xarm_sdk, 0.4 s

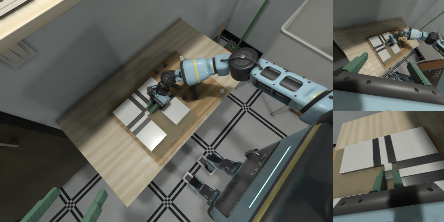R 549 8 39, 0 74 -68, 100 0 0, 21. L 389 314 456, 38 -64 -67, -70 -67 25, 110. Base. Camera 294 136 806, 23 -23 -95, -73 -68 -1
right.set_servo_cartesian([548.9, 7.7, 39.3, 179.6, -47.4, 90.2])
right.set_gripper_position(161)
left.set_servo_cartesian([389.0, 314.2, 456.4, 159.7, -44.5, -31.7])
left.set_gripper_position(850)
base.move(0.0, 0.0, 0.0)

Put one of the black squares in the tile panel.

right.set_servo_cartesian([550.5, 8.1, 38.5, 180.3, -47.5, 89.7])
right.set_gripper_position(277)
left.set_servo_cartesian([388.9, 314.3, 456.4, 159.7, -44.5, -31.7])
base.move(-0.1, -0.1, 0.0)
